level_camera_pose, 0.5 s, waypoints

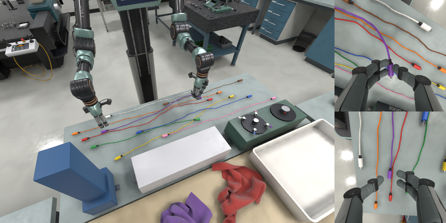R -360 631 475, 0 100 0, 49 0 -87, 27, tips 0 -23 145, 12 22 147, -12 22 147. L 168 632 657, 0 100 0, 70 0 72, 6, tips 0 13 145, 12 -11 146, -12 -10 146. Base. Camera 1571, -2 76 65, 100 3 0
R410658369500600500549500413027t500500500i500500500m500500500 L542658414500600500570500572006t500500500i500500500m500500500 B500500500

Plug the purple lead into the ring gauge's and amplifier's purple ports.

R405658367500600500537500407028i500501500m500501500 L542658414500600500570500571000t500483492i500514494m500514494
